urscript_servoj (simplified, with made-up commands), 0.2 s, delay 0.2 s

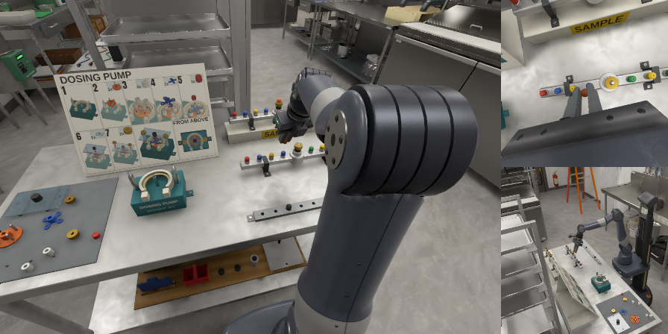R joints 16 20 80 11 59 154, 553 -105 127, 39 5 -92, 11 -99 -1, 14. Torso joints 372. Base. Camera 21 134 543, 71 -17 -69, -23 -97 0
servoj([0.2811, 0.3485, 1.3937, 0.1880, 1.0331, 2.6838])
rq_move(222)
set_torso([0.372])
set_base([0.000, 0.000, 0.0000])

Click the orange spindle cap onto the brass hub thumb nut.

servoj([0.3834, 0.3665, 1.3804, 0.1767, 1.0256, 2.7029])
rq_move(254)
